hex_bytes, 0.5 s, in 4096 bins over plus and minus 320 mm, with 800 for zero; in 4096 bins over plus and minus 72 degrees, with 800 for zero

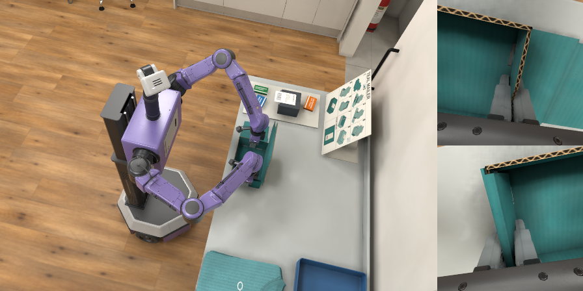R 242 1598 785, 0 100 2, 21 -2 98, 17. L 288 1609 1005, 0 100 0, 21 0 98, 7. Base. Camera 1630, 6 85 52, 100 -7 0

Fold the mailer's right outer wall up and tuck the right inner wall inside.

8008008027FC7FC804BB3800800800800800800FF4800800800
